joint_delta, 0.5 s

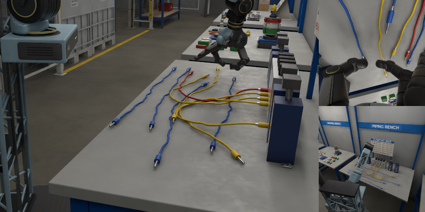R joints 18 51 37 92 -17 43 -127, 785 156 911, -1 28 -96, -82 54 17, 19, tips 0 -23 158, 30 125 156, 0 20 160, -30 124 157. Torso joints 522. Base. Camera 368 -1426 1293, 9 94 -33, 100 -8 4

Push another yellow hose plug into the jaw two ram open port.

R366568518378434591390499t500499501i500501500m500500500r500500500 B500500500
